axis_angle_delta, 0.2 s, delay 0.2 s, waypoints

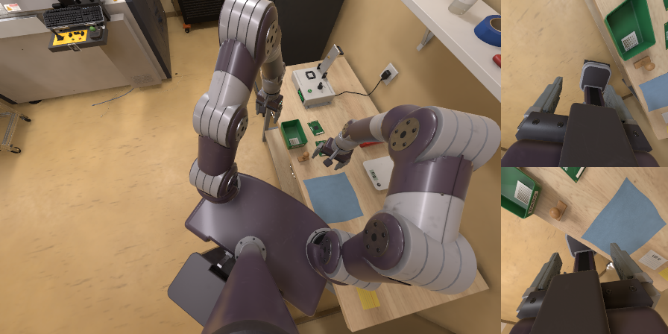R 403 -94 1110, 0 0 -100, 0 -100 0, 94. L 448 226 1148, 0 0 -100, 0 -100 0, 80. Camera -10 30 1770, 31 19 -93, 53 -85 0

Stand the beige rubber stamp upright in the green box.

right position: -3.0 -6.6 0.0
left position: 0.8 -8.9 -3.0; rotation: 0.02 0.03 1.00 7.7; gripper: 6.0
